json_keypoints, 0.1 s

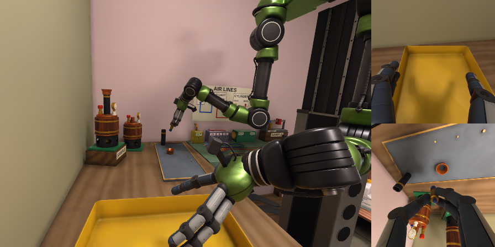R 447 -423 183, 32 -18 -93, 11 98 -15, 7, tips 0 -12 145, 12 11 146, -12 11 147. L 565 268 149, 81 -12 -58, -16 -99 -3, 126, tips 0 75 145, 12 -74 147, -12 -74 147. Base. Camera 640 551 361, -25 -95 -18, -97 25 6
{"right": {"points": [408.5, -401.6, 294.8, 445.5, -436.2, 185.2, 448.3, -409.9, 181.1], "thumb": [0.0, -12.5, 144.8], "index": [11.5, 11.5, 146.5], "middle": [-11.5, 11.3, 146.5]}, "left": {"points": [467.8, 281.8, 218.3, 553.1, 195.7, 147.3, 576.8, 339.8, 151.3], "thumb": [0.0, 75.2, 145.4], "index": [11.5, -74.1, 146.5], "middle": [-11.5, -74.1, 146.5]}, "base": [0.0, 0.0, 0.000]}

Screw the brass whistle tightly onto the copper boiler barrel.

{"right": {"points": [444.2, -426.0, 327.5, 492.5, -463.7, 223.9, 494.3, -444.3, 219.6], "thumb": [0.0, -3.2, 140.7], "index": [11.5, 3.4, 143.5], "middle": [-11.5, 3.2, 143.6]}, "left": {"points": [467.6, 281.8, 218.4, 552.9, 195.7, 147.4, 576.6, 339.8, 151.4]}, "base": [0.1, 0.0, 0.000]}
